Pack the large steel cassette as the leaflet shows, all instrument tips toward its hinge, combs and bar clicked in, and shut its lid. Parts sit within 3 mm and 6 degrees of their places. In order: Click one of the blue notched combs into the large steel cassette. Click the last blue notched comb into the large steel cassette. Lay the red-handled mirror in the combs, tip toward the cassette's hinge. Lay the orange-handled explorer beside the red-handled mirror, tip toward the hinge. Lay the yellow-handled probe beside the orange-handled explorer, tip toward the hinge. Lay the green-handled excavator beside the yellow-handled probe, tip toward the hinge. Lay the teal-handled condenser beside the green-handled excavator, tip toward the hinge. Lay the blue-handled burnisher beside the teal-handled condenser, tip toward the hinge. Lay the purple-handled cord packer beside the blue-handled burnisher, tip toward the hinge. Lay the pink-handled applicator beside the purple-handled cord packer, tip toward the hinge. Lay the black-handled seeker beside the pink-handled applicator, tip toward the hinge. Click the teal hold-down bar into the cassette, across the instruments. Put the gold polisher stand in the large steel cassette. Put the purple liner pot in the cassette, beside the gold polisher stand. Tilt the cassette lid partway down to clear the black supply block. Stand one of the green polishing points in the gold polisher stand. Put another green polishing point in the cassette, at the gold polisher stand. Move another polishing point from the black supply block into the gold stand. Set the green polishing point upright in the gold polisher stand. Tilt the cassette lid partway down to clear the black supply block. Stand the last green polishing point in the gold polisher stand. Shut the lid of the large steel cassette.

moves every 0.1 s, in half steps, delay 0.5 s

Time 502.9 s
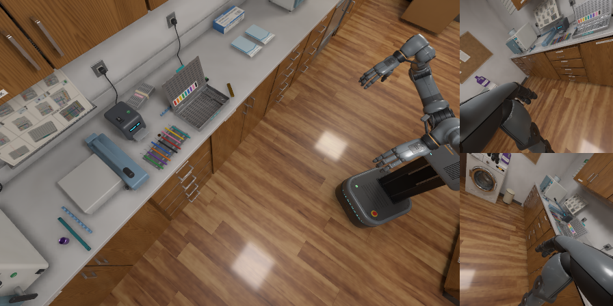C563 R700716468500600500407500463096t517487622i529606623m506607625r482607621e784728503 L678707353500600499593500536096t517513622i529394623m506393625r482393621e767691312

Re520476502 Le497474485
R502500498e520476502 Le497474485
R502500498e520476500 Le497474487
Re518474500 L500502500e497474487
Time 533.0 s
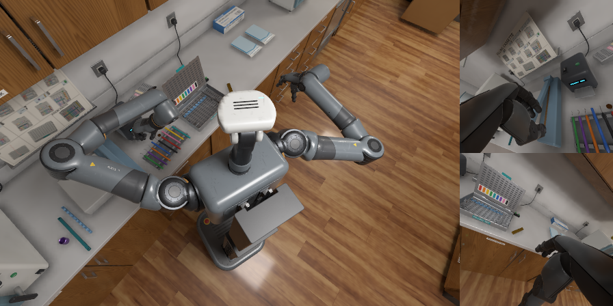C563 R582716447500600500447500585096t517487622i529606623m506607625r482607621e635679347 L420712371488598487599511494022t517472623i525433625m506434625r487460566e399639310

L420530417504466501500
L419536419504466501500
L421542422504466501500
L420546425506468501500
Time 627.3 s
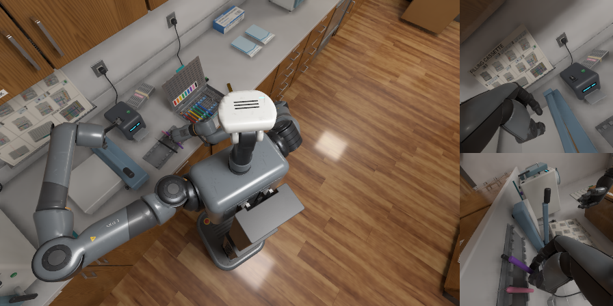C563 R442759402450580533417467454000t516535624i524555625m506544567r487541560e569714414 L384700357500600500584500446005t516469623i525439625m506456575r487460567e412648254

R558498611495496495500t502505498i499495498m500501500
R553502614493492492500t502504499m500499502r500499501
R547510614490486490500t502504499i500497499m500499503r500499502e467424538
R543516614488484487500m500499503r500499503e449442536
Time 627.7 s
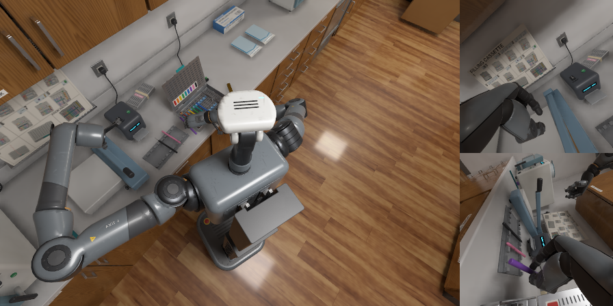C563 R459756424450578539416467458000t515536623i524555625m506544565r486543557e587707413 L384700357500600500584500446005t516469623i525439625m506456575r487460567e412648254

R535530595489482485500t502505499i500496499
R521536572490484488500i500495498
R512536537494490490500t502506498i500494498
R506528511499494496500t501507498i499493498m500500499r500500499
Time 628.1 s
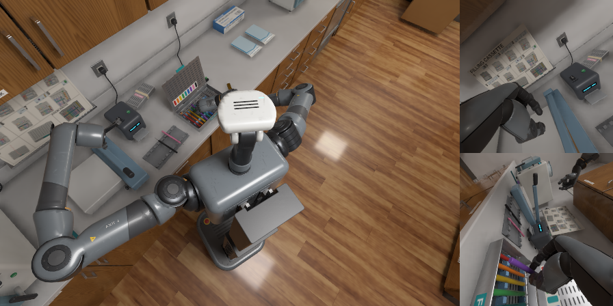C563 R471756448451581533417468455000t516535623i524555625m506545565r487542557e591690419 L384700357500600500584500446005t516469623i525439625m506456575r487460567e412648254

R502516498500498498500t501506498i499494498m500500498r500500498
R502506498t501503499i499496499m500500499r500500499
Rm500500501r500500501
Rt502504499m500500502
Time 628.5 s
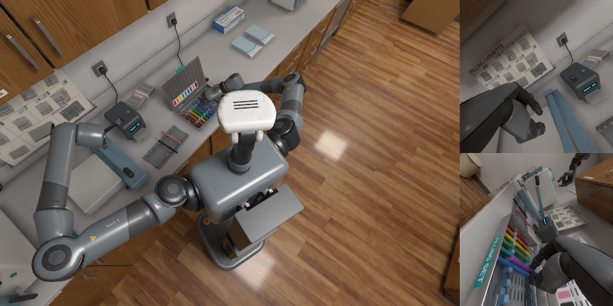C563 R478763466455587521420471448000t516535623i524556625m506544567r487542560e578683425 L384700357500600500584500446005t516469623i525439625m506456575r487460567e412648254

Rm500500502
hold
hold
R500506498
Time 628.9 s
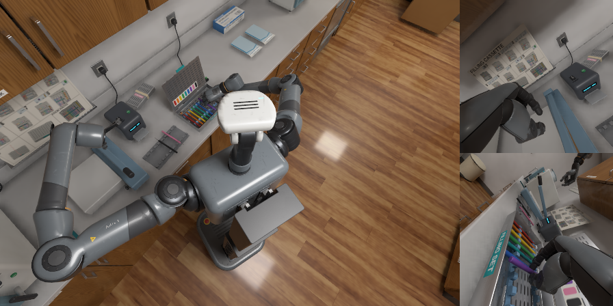C563 R478766466456588520420472446000t516535623i524556625m506544566r487542559e575685426 L384700357500600500584500446005t516469623i525439625m506456575r487460567e412648254

R498514498
R498518498
R500514500t501503499i500497499r500499501
Rt500501500i500499500r500500501
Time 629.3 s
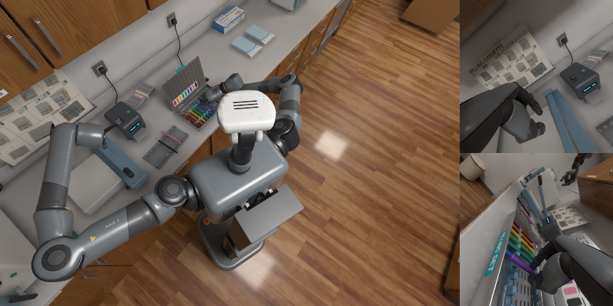C563 R478766466456588520420472447000t516535623i524556625m506544568r487542560e575685426 L384700357500600500584500446005t516469623i525439625m506456575r487460567e412648254

Rt500499500i500501500r500501500
R500500500t500499500i500501500r500501499
Rt500498500i500502500
Rt500497500i500503500
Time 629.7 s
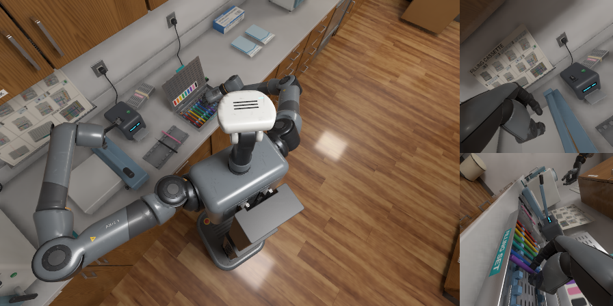C563 R478769466456588520420472447000t516535623i524556625m506544568r487542560e574687425 L384700357500600500584500446005t516469623i525439625m506456575r487460567e412648254

hold
Rt500499500i500504500m500500501r500499502
Rt500501500m500500502
hold
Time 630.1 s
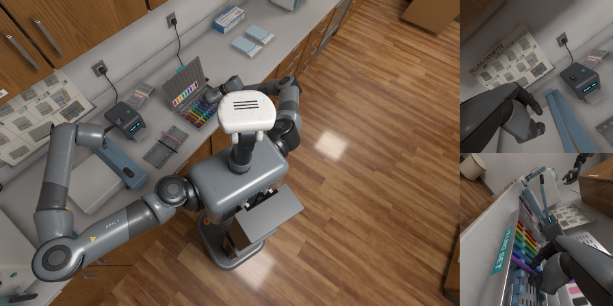C563 R478769466456588520420472447001t516533623i524557625m506544568r487542560e574687425 L384700357500600500584500446005t516469623i525439625m506456575r487460567e412648254

Ri500503500
hold
Ri500503500
R500498500
R500490500i500503501
R500480498
